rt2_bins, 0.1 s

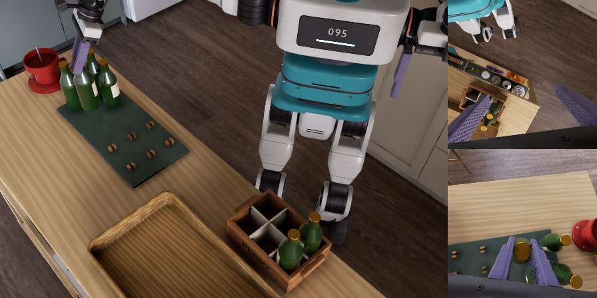R 256 -730 254, 26 -33 -91, -78 -63 0, 29. L 389 206 460, 0 0 -100, 0 100 0, 128. Base. Camera 1216 -39 1140, -64 -16 -75, -24 97 0

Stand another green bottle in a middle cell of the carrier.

0 136 145 131 128 128 138 254 128 128 128 128 128 128 0 128 128 128
